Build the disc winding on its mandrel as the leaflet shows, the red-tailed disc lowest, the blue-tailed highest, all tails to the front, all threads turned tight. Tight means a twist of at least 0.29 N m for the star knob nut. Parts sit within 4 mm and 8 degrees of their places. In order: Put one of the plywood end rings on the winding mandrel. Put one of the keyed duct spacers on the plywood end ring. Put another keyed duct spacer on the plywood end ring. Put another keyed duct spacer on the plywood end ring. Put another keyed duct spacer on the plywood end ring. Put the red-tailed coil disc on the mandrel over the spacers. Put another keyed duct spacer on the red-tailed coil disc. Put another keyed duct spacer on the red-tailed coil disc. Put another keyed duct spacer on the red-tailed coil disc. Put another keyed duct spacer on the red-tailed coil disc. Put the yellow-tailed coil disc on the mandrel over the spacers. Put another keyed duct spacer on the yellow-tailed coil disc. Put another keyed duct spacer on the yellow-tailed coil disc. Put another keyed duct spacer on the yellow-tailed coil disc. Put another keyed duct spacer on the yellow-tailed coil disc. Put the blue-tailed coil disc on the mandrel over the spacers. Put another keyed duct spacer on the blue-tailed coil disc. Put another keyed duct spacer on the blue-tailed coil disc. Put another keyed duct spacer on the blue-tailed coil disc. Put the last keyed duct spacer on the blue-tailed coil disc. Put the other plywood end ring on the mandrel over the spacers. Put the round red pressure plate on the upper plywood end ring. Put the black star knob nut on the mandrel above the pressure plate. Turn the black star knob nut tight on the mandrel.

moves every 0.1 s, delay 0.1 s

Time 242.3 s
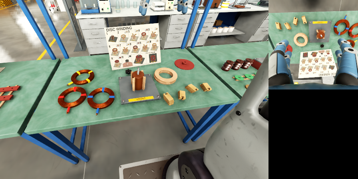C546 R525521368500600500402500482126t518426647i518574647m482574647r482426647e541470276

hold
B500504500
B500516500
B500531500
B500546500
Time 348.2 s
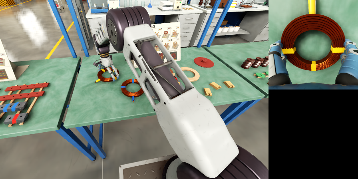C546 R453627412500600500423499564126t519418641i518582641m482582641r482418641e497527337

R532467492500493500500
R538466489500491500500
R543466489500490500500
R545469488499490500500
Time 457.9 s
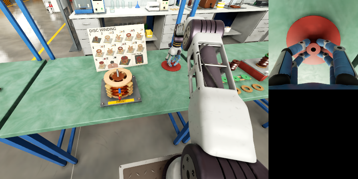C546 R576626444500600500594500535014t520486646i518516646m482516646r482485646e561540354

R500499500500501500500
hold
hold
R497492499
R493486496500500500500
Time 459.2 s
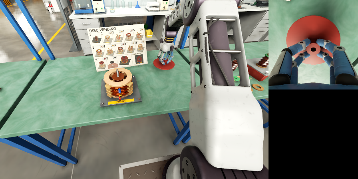C546 R552610427500600501589500546014t520486646i518516646m482516646r482485646e548511340

R460476472499492500500
R460476472499492500500
R460476472500492500500
R460476472500492500500i501464479m501465479r501536479
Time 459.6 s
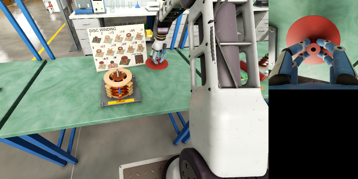C546 R535601416500600500583499555014t520486646i518516646m482516646r482485646e540499330

R460476472500492500500
R460477472499492500500i501464479m501465479r501536479
R460477472499492501500t498522488i501464479m501465479r501536479
R461476473500492501500i501464479m501465479r501536479
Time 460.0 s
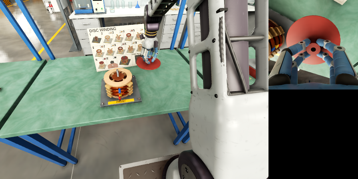C546 R519593404500600500576500565014t520486646i518516646m482516646r482485646e533491320

R461476473500492500500i501464479m501465479r501536479
R460477472500493500500i502464479m502465479r502535479
R459478471499493500500i502464479m502465479r502535479
R459479471500493500500i502464479m502465479r502535479
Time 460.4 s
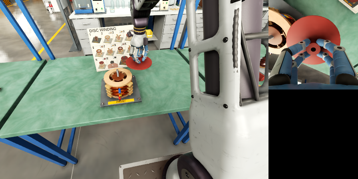C546 R502585392500600500569499572014t520486646i518516646m482516646r482485646e527485310

R458485472500493500500i502464479m502465479r502535479
R458489471500493501500i502464479m502465479r502536479
R460494472499494501500i502464479m502465479r502536479
R464495474500494500500i502464479m502465479r502536479
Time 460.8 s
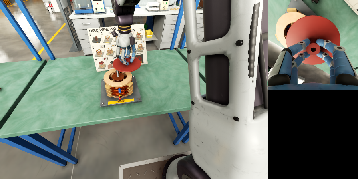C546 R485582381500600500562500579014t520486646i518516646m482516646r482485646e522482302

R471500479500496500500i502464479m502465479r502535479
R478503484500497500500i502464479m502465479r502536479
R488502492i502464479m502465479r502536479
Ri502464479m502465479r502536479
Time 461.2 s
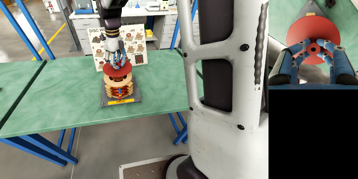C546 R476583374501600501558499582014t520486646i518516646m482516646r482485646e518481300

Ri502464479m502465479r502535479
Ri502464479m502465479r502535479
Ri502464479m502465479r502536479
R501498499i502464479m502465479r502536479
R501499498i502464479m502465479r502536479
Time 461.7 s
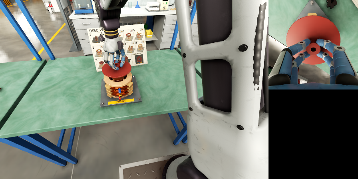C546 R476584374500600500558499582014t520486646i518516646m482516646r482485646e518481300

R501500499i502464479m502465479r502535479
R500500500t497522488i502464479m502465479r502535479
R500501500i503464479m503465479r503536479
R500501499i503464479m503465479r503535479
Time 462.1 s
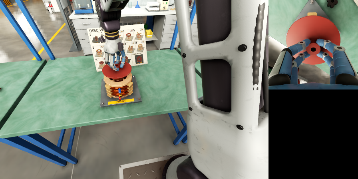C546 R476585374500600500558499582014t519486646i518516646m482516646r482485646e518482300

R500497500i503464479m503465479r503535479
Ri503464479m503465479r503535479
Ri503465479m503465479r503535479
Rt498523488i503465479m503465479r503535479
Ri503465479m503465479r503535479
Ri503465479m503465479r503535479
Ri503465479m503465479r503535479
R500498499i503465479m503465479r503535479
R500499499i503465479m503465479r503535479
Ri503465479m503465479r503535479
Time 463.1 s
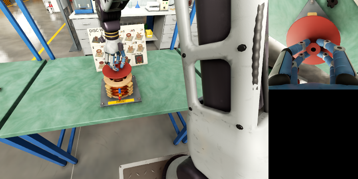C546 R476585374500600500558499582014t519486646i518516646m482516646r482485646e518482300

R500500500i503465479m503465479r503535479
Ri503465479m503465479r503535479
R500499499i503465479m503465479r503535479
R500498500i503465479m503465479r503535479
Ri503465479m503465479r503535479
R499496501i503465479m503465479r503535479
R500494501i503465479m503465479r503535479
